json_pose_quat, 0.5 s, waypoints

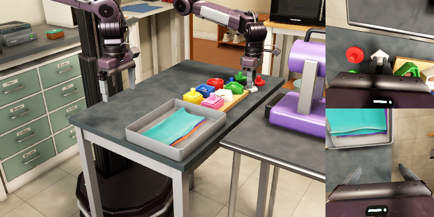R 417 -196 136, 0 0 -100, 26 -97 0, 110. L 502 350 27, 0 0 -100, 31 -95 0, 17. Base. Camera 1307 -673 570, -72 52 -45, 60 80 -5
{"right": {"position": [0.417, -0.196, 0.136], "rotation": [0.000, -0.992, -0.129, 0.001], "gripper": 0.110}, "left": {"position": [0.502, 0.350, 0.027], "rotation": [0.002, 0.987, 0.159, -0.001], "gripper": 0.017}, "base": [0.000, 0.000, 0.000]}

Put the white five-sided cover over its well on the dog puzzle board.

{"right": {"position": [0.417, -0.196, 0.135], "rotation": [0.001, -0.992, -0.129, 0.001]}, "left": {"position": [0.502, 0.350, 0.038], "gripper": 0.014}}
